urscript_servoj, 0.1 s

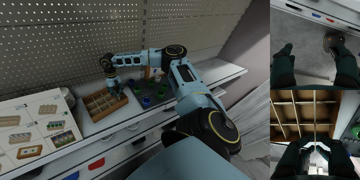R joints 107 46 -111 88 -74 85 -48, 506 -241 117, -10 1 -100, -6 -100 0, 0, tips 18 -6 130, 19 7 131, -19 8 131, -19 -6 131. L joints 128 104 -120 120 -93 101 -71, 342 441 124, 0 0 -100, 0 -100 0, 112, tips 19 66 131, 19 -66 131, -19 -66 131, -19 66 131. Torso joints 789. Base. Head -42 43. Camera 115 -54 544, 54 -49 -69, -67 -74 0
servoj([1.8631, 0.7985, -1.9451, 1.5397, -1.2932, 1.4844, -0.8297]) # right
rq_move(255) # right
set_thumb([0.018, -0.006, 0.130]) # right
set_index([0.019, 0.007, 0.131]) # right
set_middle([-0.019, 0.008, 0.131]) # right
set_ring([-0.019, -0.006, 0.131]) # right
servoj([2.2325, 1.8076, -2.0871, 2.0968, -1.6307, 1.7562, -1.2478]) # left
rq_move(0) # left
set_thumb([0.019, 0.066, 0.131]) # left
set_index([0.019, -0.066, 0.131]) # left
set_middle([-0.019, -0.066, 0.131]) # left
set_ring([-0.019, 0.066, 0.131]) # left
set_torso([0.789])
set_base([0.000, 0.000, 0.0000])
set_head([-0.7329, 0.7561])

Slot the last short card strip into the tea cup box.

servoj([1.8405, 0.7937, -1.9505, 1.5315, -1.3049, 1.4601, -0.8335]) # right
set_thumb([0.018, 0.003, 0.126]) # right
set_index([0.019, -0.008, 0.123]) # right
set_middle([-0.019, -0.008, 0.122]) # right
set_ring([-0.019, 0.009, 0.123]) # right
